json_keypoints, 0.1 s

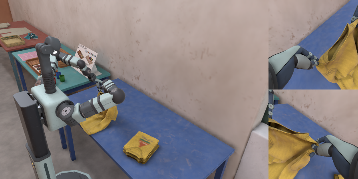R 474 -57 210, -10 34 -93, 99 1 -11, 0, tips 17 58 94, 17 71 108, 4 31 101, -11 56 102. L 481 130 221, -12 -25 -96, -99 0 12, 0, tips 12 -36 104, 19 -42 105, 3 -40 106, -10 -38 102. Base. Camera -313 -1222 1151, 56 65 -51, 76 -64 2
{"right": {"points": [486.5, -98.3, 321.7, 464.0, -57.3, 210.8, 483.9, -57.2, 208.6], "thumb": [17.4, 58.4, 94.3], "index": [17.1, 70.8, 107.9], "middle": [4.3, 31.1, 100.8], "ring": [-10.8, 56.3, 101.8]}, "left": {"points": [495.8, 159.4, 336.0, 471.5, 129.7, 221.9, 491.4, 129.7, 219.4], "thumb": [11.8, -36.1, 104.2], "index": [18.9, -41.9, 105.5], "middle": [3.4, -40.0, 105.6], "ring": [-10.5, -38.2, 101.9]}, "base": [0.0, 0.0, 0.000]}

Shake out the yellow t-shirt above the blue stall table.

{"right": {"points": [513.6, -98.9, 298.2, 493.6, -57.7, 186.8, 513.5, -57.6, 185.1], "thumb": [18.3, 71.6, 83.1], "index": [17.3, 58.4, 107.7], "middle": [5.0, 26.6, 97.9], "ring": [-10.5, 57.2, 102.5]}, "left": {"points": [522.1, 159.0, 310.6, 501.0, 129.6, 195.7, 520.9, 129.6, 193.8], "thumb": [19.0, -74.6, 77.4], "index": [14.3, -15.0, 89.2], "middle": [5.2, -27.2, 97.4], "ring": [-10.3, -37.6, 102.6]}, "base": [-0.1, 0.0, 0.000]}
